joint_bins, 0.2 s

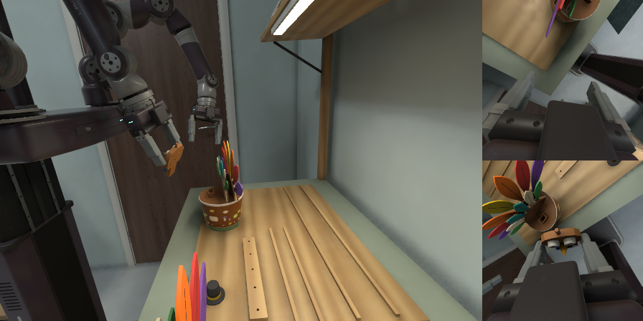R joints -27 -19 65 116 24 -1 31, 309 -62 273, 29 14 -95, -43 -86 -27, 63. L joints 18 21 40 96 25 38 -102, 366 228 242, -12 -32 -94, -86 -43 25, 94. Torso joints 892. Base. Camera 474 -621 413, 2 96 -30, 100 -5 -6

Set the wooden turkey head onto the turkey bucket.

122 158 127 121 77 93 150 142 128 132 127 127 129 126 126 254 132 128 128 128
